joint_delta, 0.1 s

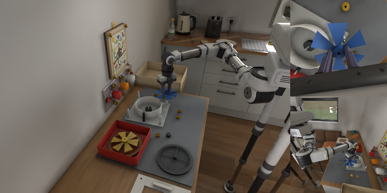R joints 64 103 -89 106 -77 88 -93, 715 -84 136, -1 -1 -100, -70 -71 1, 31. Torso joints 586. Base. Camera 487 916 798, 29 -77 -57, -94 -34 0

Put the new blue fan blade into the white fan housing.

R402494487417493499498469 B500500500
